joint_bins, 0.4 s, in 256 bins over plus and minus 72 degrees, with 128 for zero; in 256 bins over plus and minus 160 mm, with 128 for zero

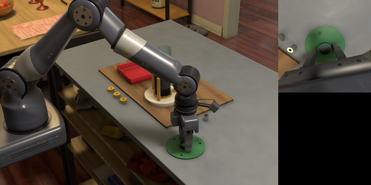R joints 47 53 67 0 60 -26, 433 -403 17, -1 0 -100, -36 -93 0, 51. Torso joints 528. Base. Camera -214 -1224 842, 44 73 -52, 85 -53 -4

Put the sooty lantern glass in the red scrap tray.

128 128 128 128 128 128 164 128 128 128 128
